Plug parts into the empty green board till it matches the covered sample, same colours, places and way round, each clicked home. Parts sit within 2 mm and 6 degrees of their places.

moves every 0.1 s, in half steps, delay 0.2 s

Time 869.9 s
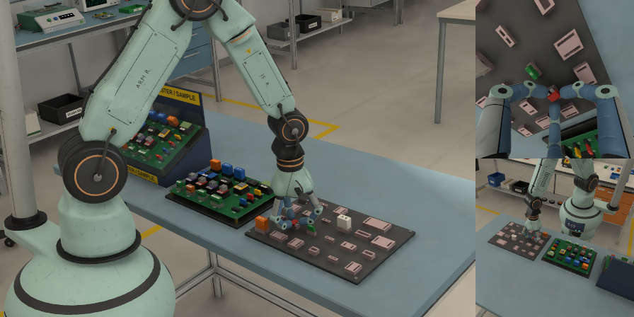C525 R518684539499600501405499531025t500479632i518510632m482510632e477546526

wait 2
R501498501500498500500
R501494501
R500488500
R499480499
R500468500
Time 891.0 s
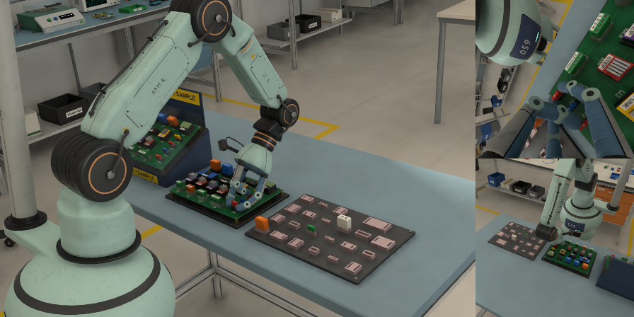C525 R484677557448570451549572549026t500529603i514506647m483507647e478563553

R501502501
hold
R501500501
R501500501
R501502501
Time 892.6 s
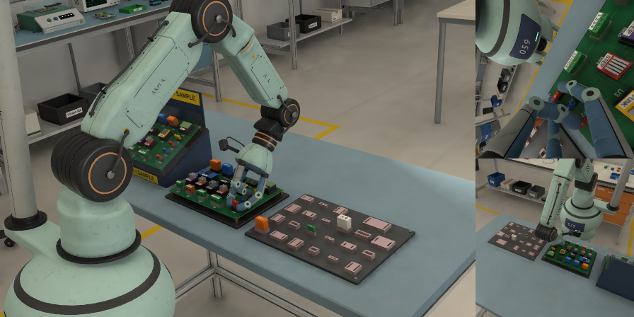C525 R484677557448570451549572549025t500529603i514505647m483506647e478563553

hold
R500504500
hold
R500504500
hold
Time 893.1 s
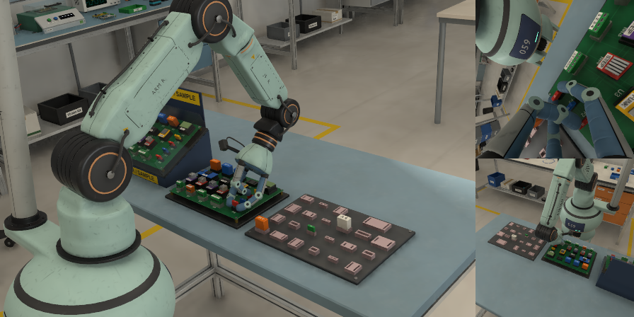C525 R484677557448570451549572549025t500529603i514505647m483506647e478563553

hold
R501502501
hold
hold
hold
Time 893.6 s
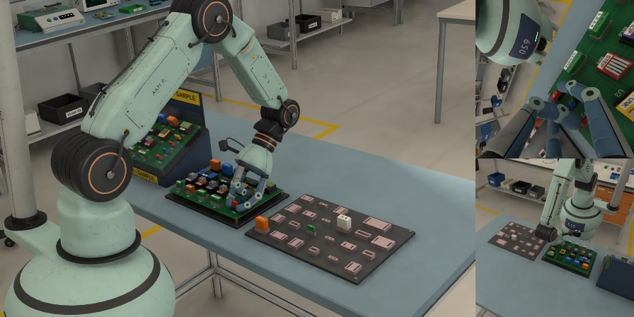C525 R484677557448570451549572549025t500529603i515505647m483506647e478564553

R500502500
R499500499
R499498499
R500498500
R500496500
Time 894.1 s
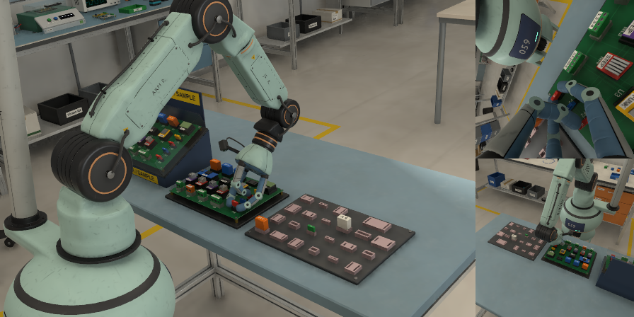C525 R484677557448570451549572549025t500529603i515505647m483506647e478563553

R500492500
R499488499
R499484499
R500480500
R500482500
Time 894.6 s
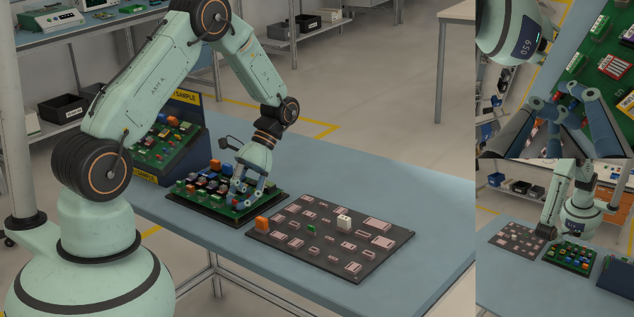C525 R484675557448570451549571550026t500529603i515506648m483508648e477561552

R500488500
hold
hold
hold
hold
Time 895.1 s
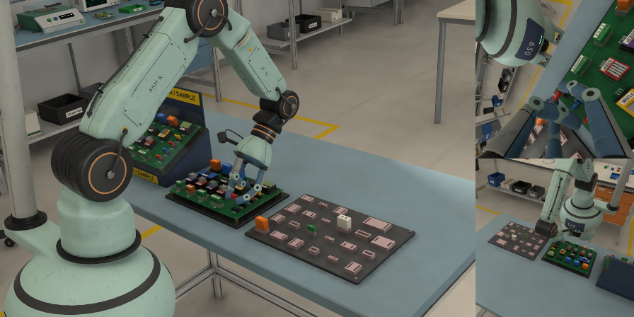C525 R484672557448570451549571550026t500529603i515506648m483508648e476560551

R500492500
R503482500
R513472501
R527464501
R555468502
R581482504
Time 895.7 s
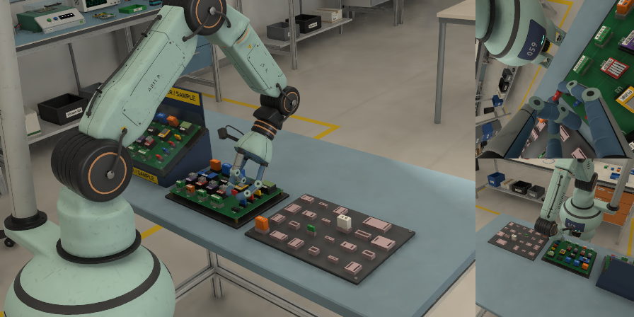C525 R486667557448570451549571550026t500529603i515506648m483508648e476557549

R605498505
R616512505
R622528504
R622544504
R612554503
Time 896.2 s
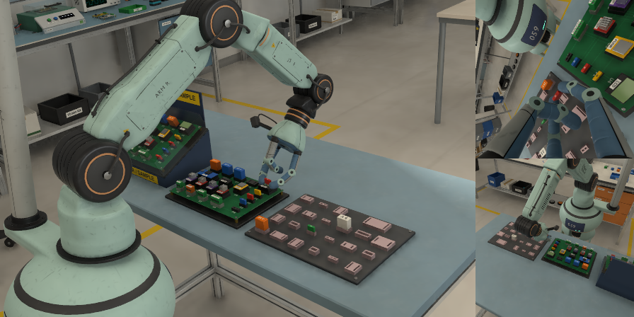C525 R511665558447570452549572550026t500529603i515506648m483508648e489572549

R593554503499500499500
R564542502
R538528500
R517514502
R504506501
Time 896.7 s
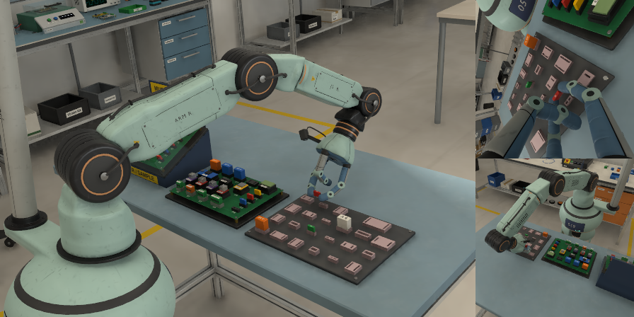C525 R536677559447569451549572549026t500529603i515506648m483508648e501599549

hold
hold
hold
R500504503499498499500
R500508503496496496500
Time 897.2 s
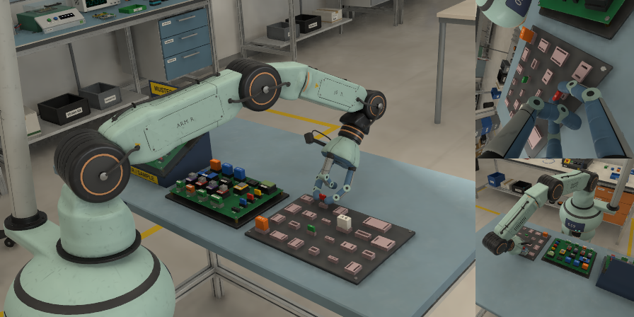C525 R537678559447570451549572549026t500529603i515506648m483508648e501601549

R500508503
R500506500
R500506500
hold
R500502500
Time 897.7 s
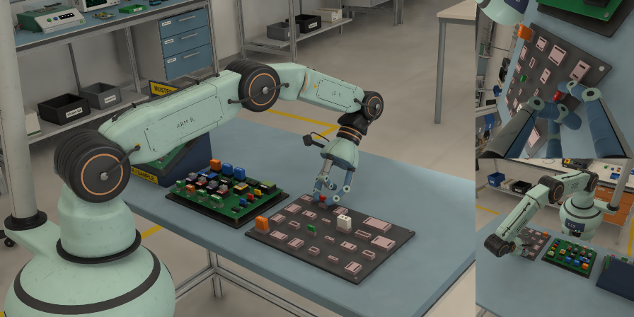C525 R537680560450570449550572549026t500529603i515506648m483508648e501602550

R501502499
hold
hold
R500502500
hold
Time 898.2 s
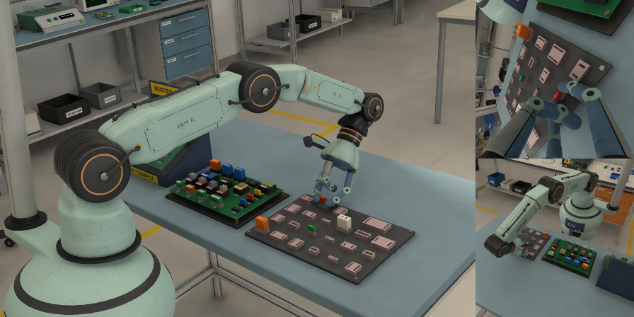C525 R537680560450570449550572549026t500529603i515506648m483508648e501602550

hold
hold
hold
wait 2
Rt500500499i503501500m497501500
hold
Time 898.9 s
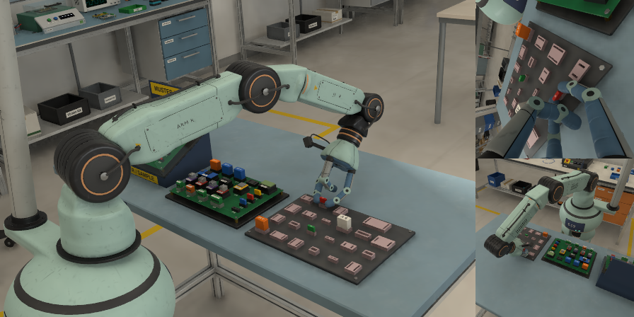C525 R537681560450570449550572549026t500529603i515506648m483508648e501602550

Ri503502500m498502500
Rm498502500
Ri502503500m498502500
Rm498502500
Ri502502499m498502499
Ri502502500m498502500
